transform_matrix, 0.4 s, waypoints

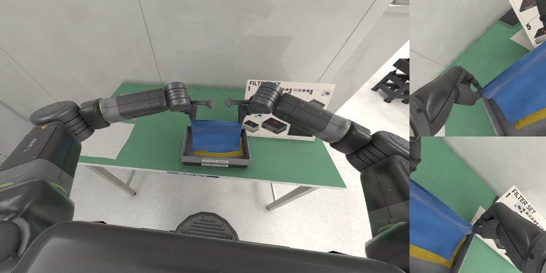R 519 -107 188, -1 0 -100, 99 13 -1, 0, tips 16 42 125, 17 56 127, 6 45 63, -10 43 56, -22 42 51. L 508 108 181, 0 1 -100, -100 4 0, 0, tips 17 -44 123, 17 -58 124, 6 -45 63, -10 -43 56, -22 -42 51. Base. Head 6 52. Camera 69 8 631, 61 6 -79, 10 -99 0
right matrix: -0.135 0.991 -0.007 0.519 0.991 0.135 -0.004 -0.107 -0.003 -0.008 -1.000 0.188; gripper: 0.000; thumb: 0.016 0.042 0.125; index: 0.017 0.056 0.127; middle: 0.006 0.045 0.063; ring: -0.010 0.043 0.056; little: -0.022 0.042 0.051
left matrix: -0.042 -0.999 -0.003 0.508 -0.999 0.042 0.005 0.108 -0.005 0.003 -1.000 0.181; gripper: 0.000; thumb: 0.017 -0.044 0.123; index: 0.017 -0.058 0.124; middle: 0.006 -0.045 0.063; ring: -0.010 -0.043 0.056; little: -0.022 -0.042 0.051
base: 0.000 0.000 0.000
head: 0.105 0.906

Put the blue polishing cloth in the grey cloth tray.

right matrix: -0.134 0.991 -0.003 0.550 0.991 0.134 -0.003 -0.106 -0.003 -0.003 -1.000 0.156; thumb: 0.017 0.066 0.116; index: 0.021 0.028 0.115
left matrix: -0.041 -0.999 0.001 0.539 -0.999 0.041 0.004 0.110 -0.004 -0.001 -1.000 0.151; thumb: 0.017 -0.059 0.116; index: 0.019 -0.043 0.118; middle: 0.006 -0.044 0.063
head: 0.107 0.905
